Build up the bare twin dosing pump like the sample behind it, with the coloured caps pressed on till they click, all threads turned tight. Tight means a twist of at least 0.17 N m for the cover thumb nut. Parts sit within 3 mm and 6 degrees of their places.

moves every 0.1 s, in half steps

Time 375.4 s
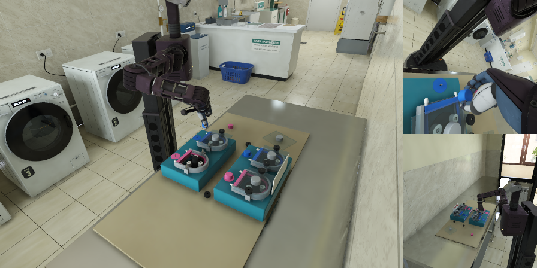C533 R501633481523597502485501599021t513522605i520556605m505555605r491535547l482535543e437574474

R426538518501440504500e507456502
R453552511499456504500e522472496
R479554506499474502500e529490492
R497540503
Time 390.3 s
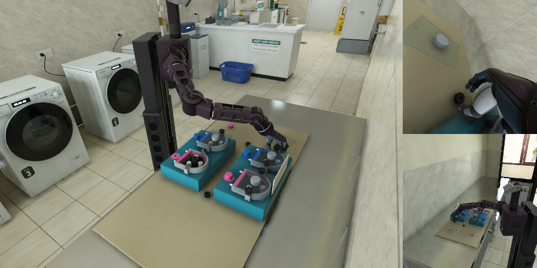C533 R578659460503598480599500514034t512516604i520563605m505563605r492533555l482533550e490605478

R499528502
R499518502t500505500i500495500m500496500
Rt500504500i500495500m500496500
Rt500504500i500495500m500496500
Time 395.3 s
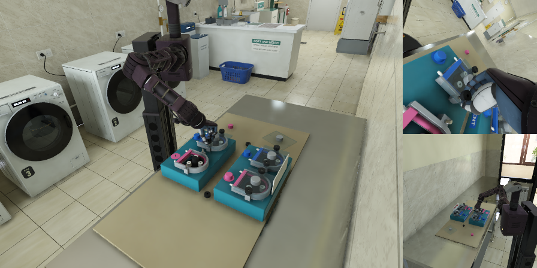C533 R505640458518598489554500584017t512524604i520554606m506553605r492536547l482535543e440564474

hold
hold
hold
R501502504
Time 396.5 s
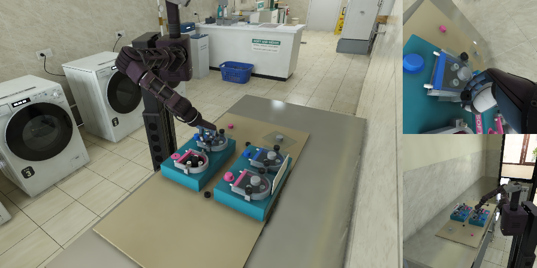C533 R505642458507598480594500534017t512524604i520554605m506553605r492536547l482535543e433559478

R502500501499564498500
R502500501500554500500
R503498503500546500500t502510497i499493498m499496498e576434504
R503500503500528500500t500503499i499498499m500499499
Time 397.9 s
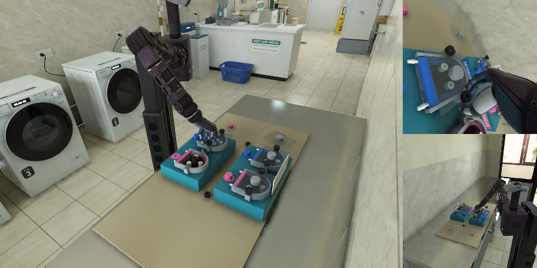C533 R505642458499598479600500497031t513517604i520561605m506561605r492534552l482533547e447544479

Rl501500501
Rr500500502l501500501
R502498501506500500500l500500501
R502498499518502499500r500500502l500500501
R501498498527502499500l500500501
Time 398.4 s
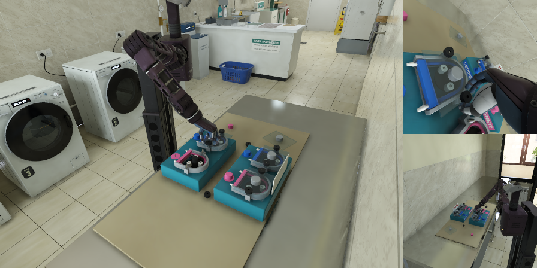C533 R505642458500599487600500496031t513518604i520561605m506561605r492534555l482533548e443546479

R499500496529502498500l500500501e442566493
R502500508523500500500l500500501
R504500522
R498500532
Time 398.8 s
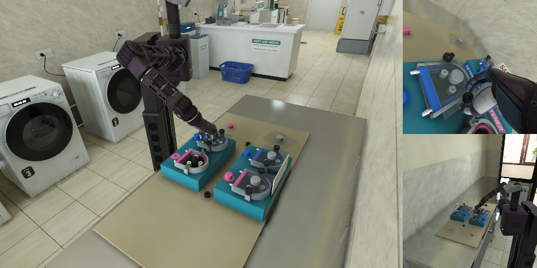C533 R505642460500600500600500496031t513518604i520561605m506561605r492534556l482533550e436554478

R486498531500500500500
R481498497
R485498446
R509500435
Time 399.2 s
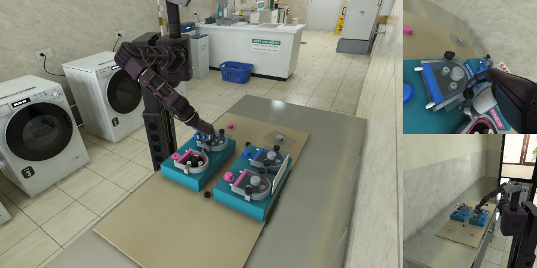C533 R503641456500600500600500496033t513518604i521564605m506564605r492534556l482533550e433556479

R538502463m499495499
R543502513i499496500
R528500559i499499500m500499500
R495496566
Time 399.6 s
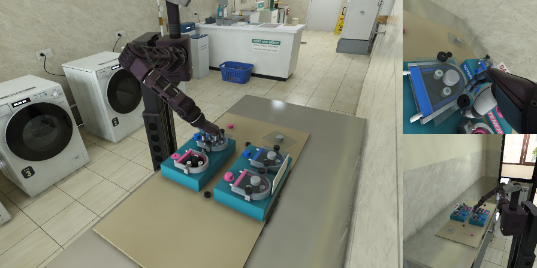C533 R508642459500600500600500496036t506512604i520561605m505561605r492534556l482533550e437556477

R466496549
R462498496t505505500
R476500442t501501500
R507502434
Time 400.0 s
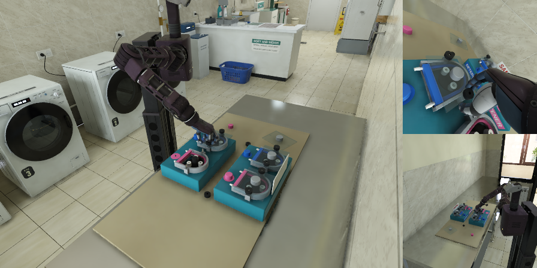C533 R503642456501600500600499496033t513518605i520564606m506563605r492534556l482533550e432557479

R536502463i500499500
R543500513e540488487
R528498559
R495498566
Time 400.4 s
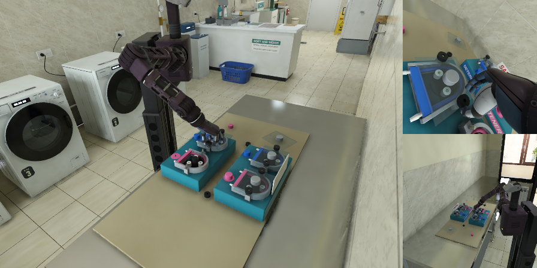C533 R508642459500600500600500496036t506512604i520561605m506561605r492534556l482533550e437556477

R466498549t506504500
R462498496t505506500
R476500442t501502500
R507502434
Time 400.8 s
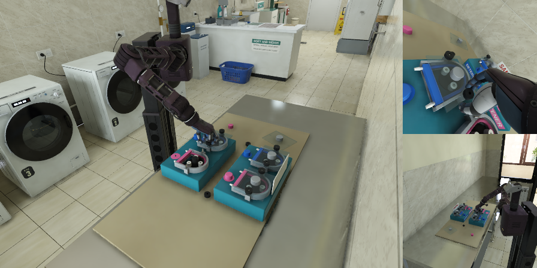C533 R503642456501600500600499496033t513518605i521564606m506563605r492534556l482533550e431557479

R536502463
R543500515
R528498557
R494498564
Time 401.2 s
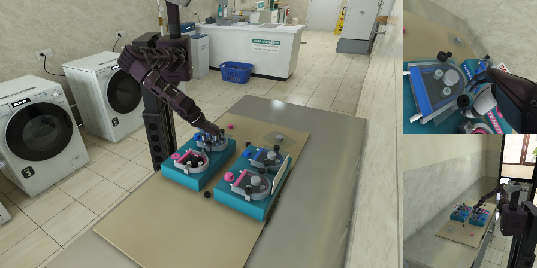C533 R508642459500600500600500496036t506512604i520561605m506561605r492534556l482533550e436558477

R466498549t507504500
R462498498t506506500
R477500444t501502500
R507502434
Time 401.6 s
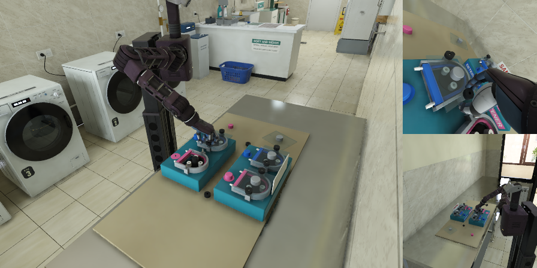C533 R503642456501600500600499496032t513519605i521564606m506563605r492534556l482533550e431559479

R536502463t499499500
R543500513
R528498557e534460497
R495498566e510458508
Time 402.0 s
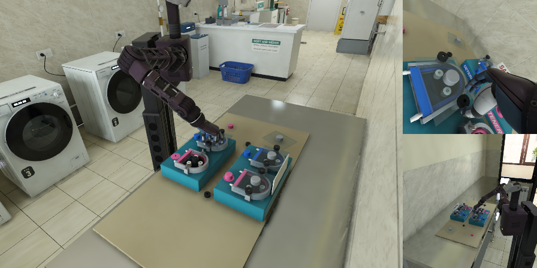C533 R508642459500600500600500496036t507512605i520561605m506561605r492534556l482533550e436558477

R466498549t506504500
R462498498t505506500
R476500442t501502500
R507502434
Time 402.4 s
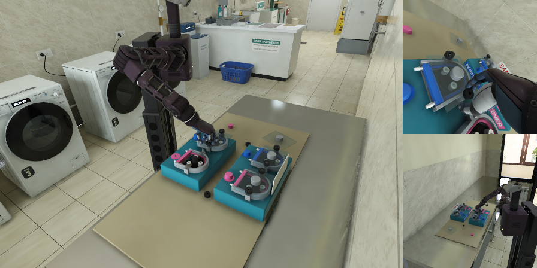C533 R503642456501600500600499496032t513518605i521564606m506563605r492534556l482533550e430559479

R536502463
R543502513
R528498557
R495498566
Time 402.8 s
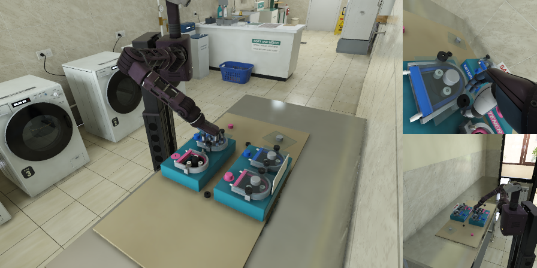C533 R508642459500600500600500496036t506512605i520561605m506561605r492534556l482533550e435559477

R466498549t507504500
R462498498t506506499
R477500444t501502500
R507502434
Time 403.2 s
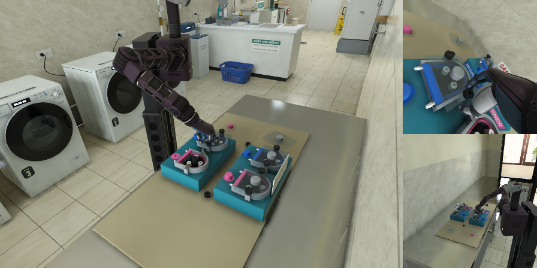C533 R503642456501600500600499496032t513519604i521564606m506563605r492534556l482533550e430560479

R536502463t499499500
R543500513
R528498557
R503498555
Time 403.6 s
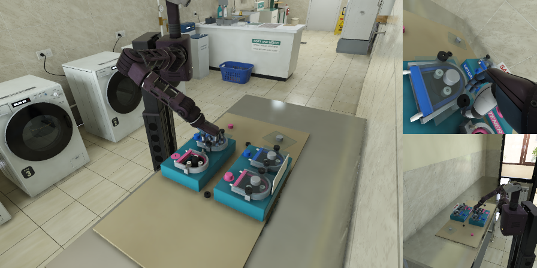C533 R508643459500600500600500496036t506512604i520561605m506561605r492534556l482533550e434560477

R483498523t506504500
R482498495t506507500
R489500491t502503500
Rt500501500
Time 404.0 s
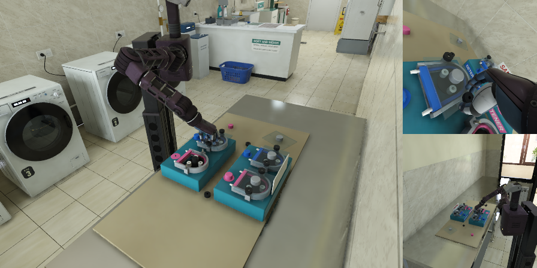C533 R505642459500600500600500496030t513519604i520561605m506561605r492534556l482533550e432560478

Rt499499500
hold
hold
hold
R502500508
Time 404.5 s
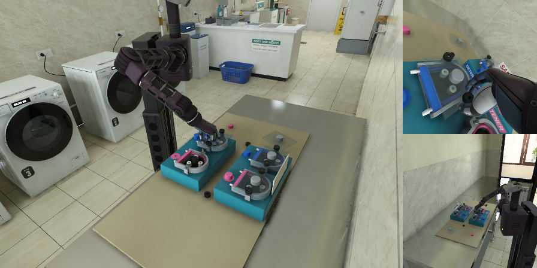C533 R505642459500600500600500496030t513518604i520561605m506561605r492534556l482533550e432560478

R500500516
R490498523
R482498517
R483500476
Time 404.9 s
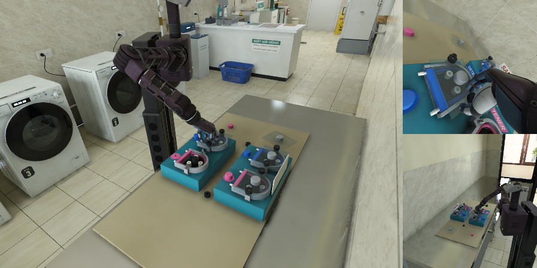C533 R503642462500600500600500496031t513518604i520561605m506561605r492534556l482533550e431558479

R495500437
R520500443
R540502481
R538500533
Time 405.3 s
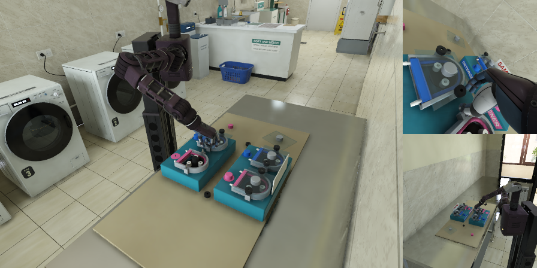C533 R506643453500600500600500496031t513518604i520561605m506561605r492534556l482533550e432564477

R517498564e523460500
R483498560t501501500
R461498533t506506500
R464500474
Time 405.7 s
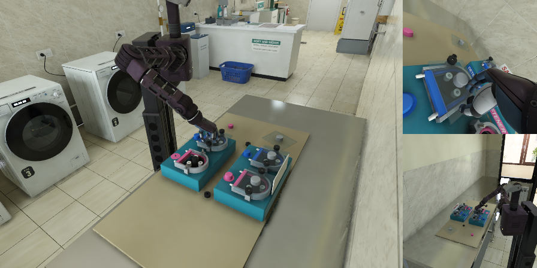C533 R504642463500600499600500496031t512517604i520561605m506561605r492534556l482533550e432557479

R486500433t501501500
R519502441
R542502478
R540500533
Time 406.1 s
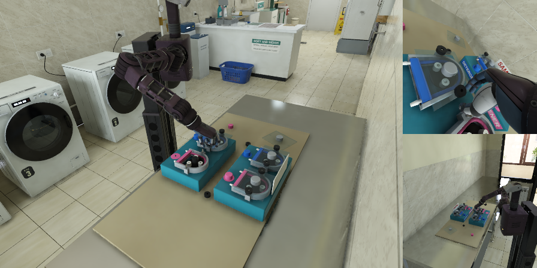C533 R506643453500600500600500496030t513518604i520561605m506561605r492534556l482533550e432564477

R515498564
R481496561
R461496533t507505500
R466500474
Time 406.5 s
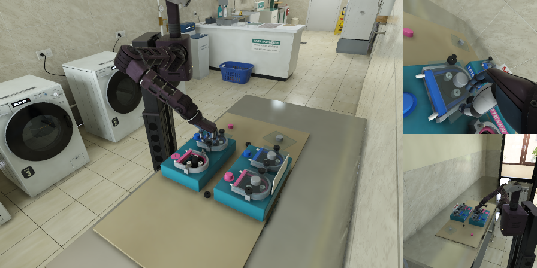C533 R504642463500600499600500496031t512517604i520561605m506561605r492534556l482533550e431558479

R488502433t500501500
R519502441
R540502481
R538500533
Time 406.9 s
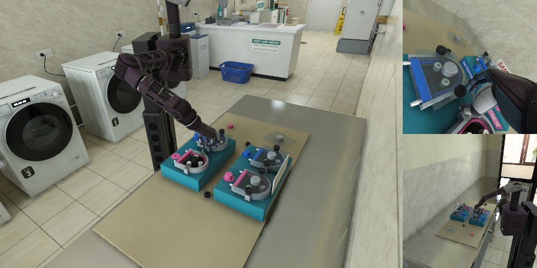C533 R506643453500600500600500496030t513518604i520561605m506561605r492534556l482533550e431565477

R517498564
R483498560
R463498533t507505500
R466500474
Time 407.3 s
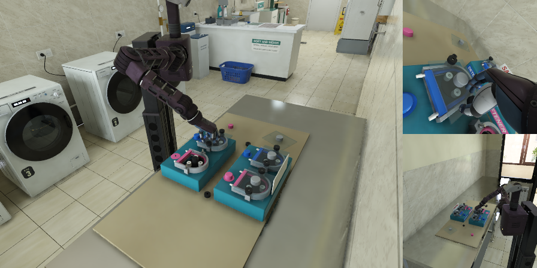C533 R504643463500600499600500496031t512517604i520561605m506561605r492534556l482533550e430559479

R486500433t501501500
R519500441
R540502481
R538500533
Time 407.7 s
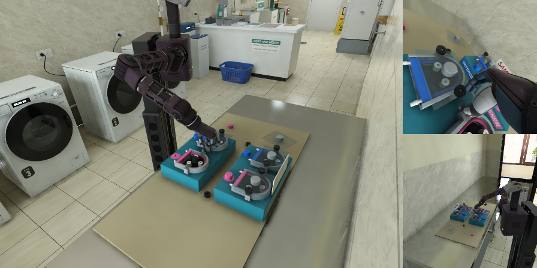C533 R505643453500600500600500496031t513518604i520561605m506561605r492534556l482533550e431566477

R517498564
R483496559
R461498533t506505500
R466500474
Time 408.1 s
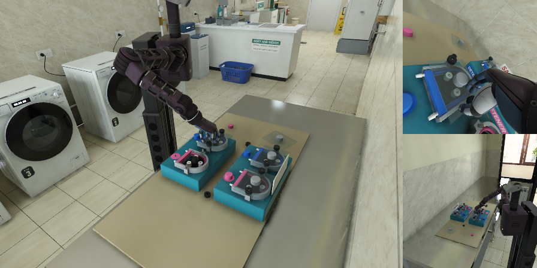C533 R504643462500600499600500496031t512517605i520561605m506561605r492534556l482533550e430560479

R488500433
R519502441
R540502481
R538500533
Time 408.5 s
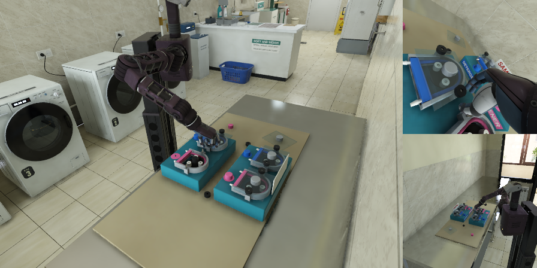C533 R506643453500600500600500496030t513518605i520561605m506561605r492534556l482533550e431566477

R519496561
R493496543t501501500
R482498511t508505500
R483500492
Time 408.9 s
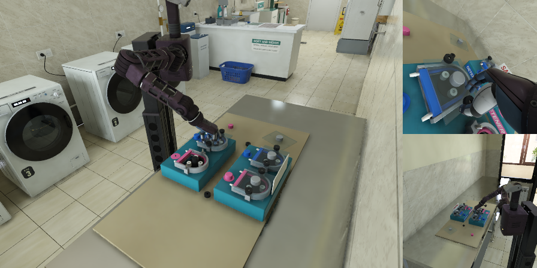C533 R506643460500600500600500496031t512517605i520561605m506561605r492534556l482533550e431562478

R494500491t501501500
hold
hold
hold
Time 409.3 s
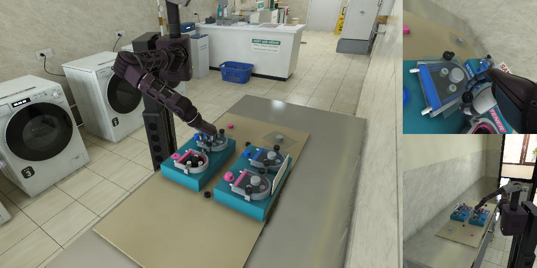C533 R505643459500600500600500496030t513518604i520561605m506561605r492534556l482533550e430563478

R500500500501466502500t500501500
R499500498501430502500t500506499i500497499m500498499r500500499
R504498499502406499500t500505500i500495500m500495500r500500499
R504498499500400500500r499500500
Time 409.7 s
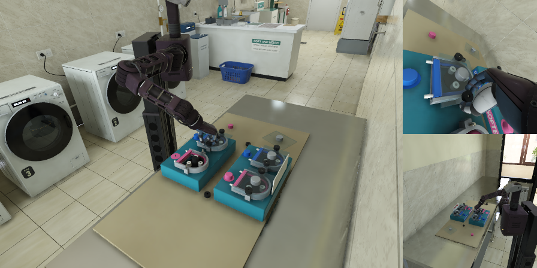C533 R505643458499600500594500534024t513522604i520558605m506559605r492534555l482533550e430573476

R504498501500424500500t500503501i500496501m500496501r500500501
R501498504500464500500t499504500i500495500m500496500
Rt499499500i500494500m500495500
Ri500493500m500495500
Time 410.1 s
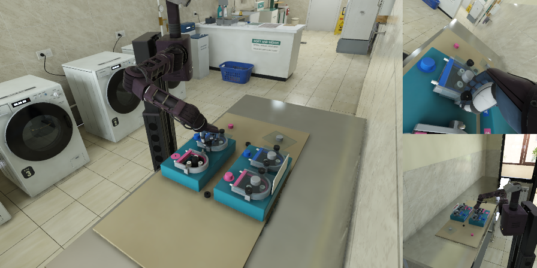C533 R505642458500600500577500564019t513522605i520554606m506554606r492534556l482533550e436576474

R501502502500522500500t501512497i499495498m500496498r500500499
R501502502501554502500t502525492i498491496m499492495r500500497l501500498
R498500501499574502500t504534486i498488494m499488493
R500500500498580501500t505531487
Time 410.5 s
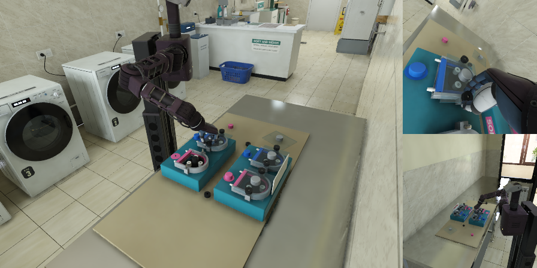C533 R505643458499600501590500544016t511524604i520552605m505554605r492534554l482533549e431573476

R502500499498578501500i498487495m499484493r500500498l500500498
R502500499498572501500t508528488r500500498
R501498498498564501500t510527488r500500498l500500498
R502498499499550498500
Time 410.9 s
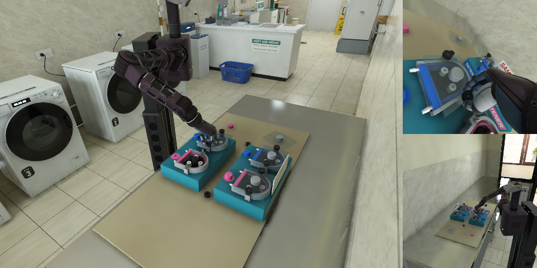C533 R505643458498600500599501489014t508526604i522552605m505555605r492534551l482533546e431561478

R502498499501538498500t511527488i496486495r500500498l500501498e530452502
R502498501502532499500
R502498501500532500500
R502498499498530501500t509519494i497491497m500489496r500500499
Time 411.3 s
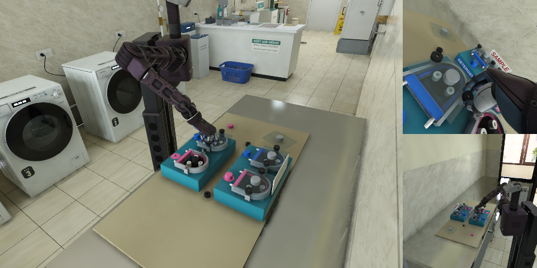C533 R505643459499600501594501466014t507526604i522550605m505555605r492534550l482534544e433557479

R502498499498520501500t503505499i499498499m500497499r500500501
Rt501498500i500502500m500501500r500500501l500500501
Rt502497500i500504500m500503500
Rt503494500i500508500m500506500r500500501
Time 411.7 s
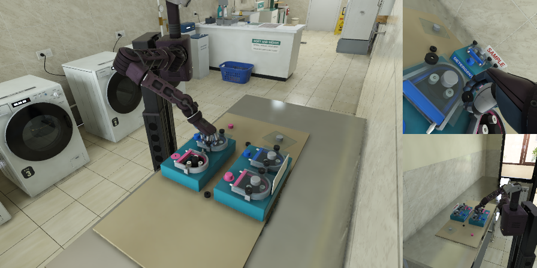C533 R505643458500600500591500459019t506523604i522553605m505557605r492534550l482534545e430560479

R500500500500500500500t505494500i500508500r500500502l500500501
Rt505496500i499505500m500501500r500500503l500500501
Rt503499500l500500501
Rr500500503l500500501
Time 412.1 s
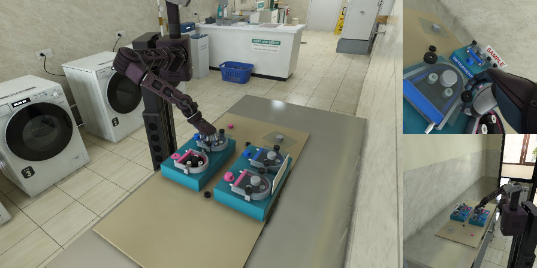C533 R505643458500600500591500459029t512518604i521560605m505560605r492534553l482534546e430560479

Ri499499500l500500501
R501500502500498500500l500500501
R501500502500488500500t501501501l501499503
R501500504500478500500
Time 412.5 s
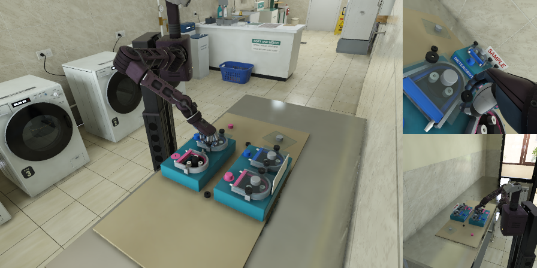C533 R505643458500600500593500463028t512519604i520559605m505559605r492534555l482534549e431559479

R502500506502472501500e543452497
R502500501500474500500e542462495
R503500497498476499500e505502497
R502500499498474499500
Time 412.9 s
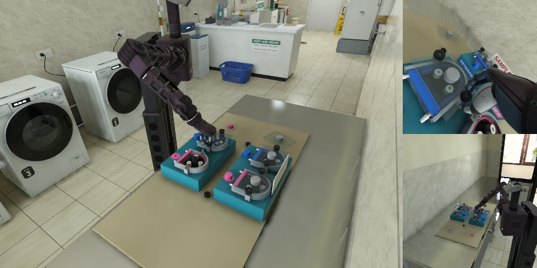C533 R505643457499600500598501480027t513519605i520559605m505559605r492534555l482533550e437553478

R502500506500472500500
R500498506500466500500e472556497
R501500504501446502500
R503500503500426500500t500504500i500498500m501497500
